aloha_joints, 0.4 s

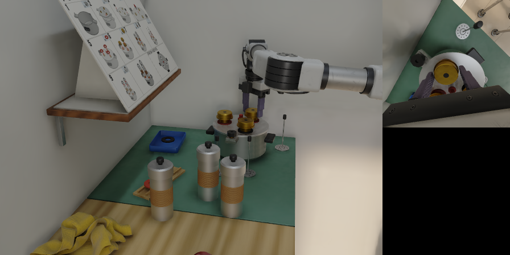R joints -21 95 92 94 85 87 51, 728 -238 144, 1 -1 -100, -83 55 -1, 61. Torso joints 668. Base. Camera 466 1092 633, 33 -86 -38, -94 -35 -1
[-0.371, 1.662, 1.609, 1.645, 1.486, 1.518, 0.885, 0.56, 0.668, 0.000, 0.000, 0.000]

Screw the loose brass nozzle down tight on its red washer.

[-0.369, 1.679, 1.626, 1.640, 1.464, 1.503, -0.116, 0.56, 0.668, 0.000, 0.000, 0.000]
